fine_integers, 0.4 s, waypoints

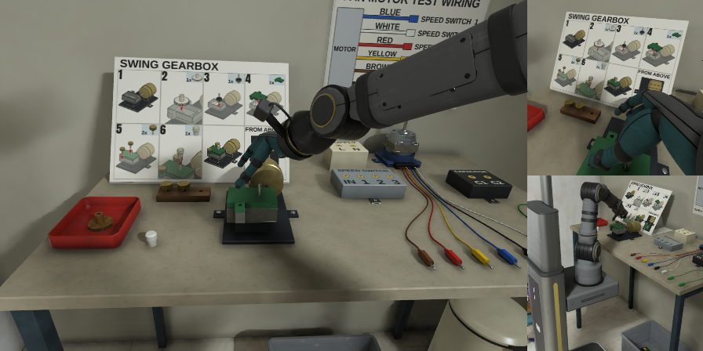R 453 317 958, 5 64 -77, 100 -4 3, 45, tips 13 0 105, 13 79 105, 5 36 62. Base. Camera -33 319 1179, 90 -8 -42, -7 -100 4
45280,31692,95823,-18644,-18061,-6983,4502,1269,4,10470,1267,7903,10546,514,3628,6199,0,0,0

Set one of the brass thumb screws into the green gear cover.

54902,44716,90849,-18136,-17591,-7618,4525,1265,14,10472,1257,7941,10535,515,3627,6219,-1,1,0
